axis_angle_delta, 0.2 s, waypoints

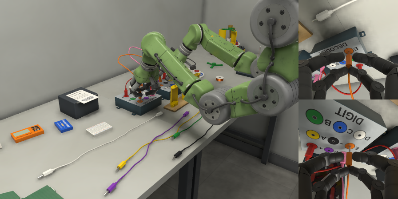R 648 -107 88, 52 26 -81, -48 88 -2, 12, tips 18 -14 131, 18 14 130, -18 7 144, -18 -5 142. L 595 97 90, 40 -20 -89, 46 89 1, 12, tips 18 14 131, 18 -14 130, -18 -6 144, -18 8 144. Base. Camera -104 866 560, 59 -68 -43, -76 -65 0

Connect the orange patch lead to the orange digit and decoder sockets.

right position: 0.0 0.0 -0.3; rotation: -0.15 0.98 -0.10 0.3; thumb: 0.0 0.0 -0.1; index: 0.0 0.0 0.0; middle: 0.0 -1.6 -0.9; ring: 0.0 0.7 -0.3
left position: 0.1 0.0 -0.1; gripper: 1.2; thumb: 0.0 0.1 -0.1; index: 0.0 0.0 0.0; middle: 0.0 0.7 -0.3; ring: 0.0 -0.8 -0.4
base: 0.0 0.0 0.0
